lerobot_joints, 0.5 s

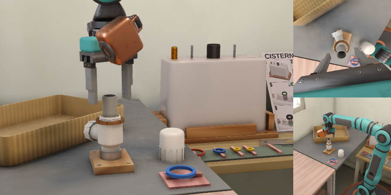R joints 9 -10 111 0 79 -127, 539 -77 151, -1 0 -100, -88 -48 1, 74. Camera 662 829 326, -21 -96 -19, -98 21 0
{"j1.pos": 9.1, "j2.pos": -10.3, "j3.pos": 111.3, "j4.pos": -0.2, "j5.pos": 79.4, "j6.pos": -127.5, "grip.pos": 68}

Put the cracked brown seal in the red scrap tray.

{"j1.pos": 9.0, "j2.pos": -9.7, "j3.pos": 115.4, "j4.pos": -0.2, "j5.pos": 74.2, "j6.pos": -125.9, "grip.pos": 68}
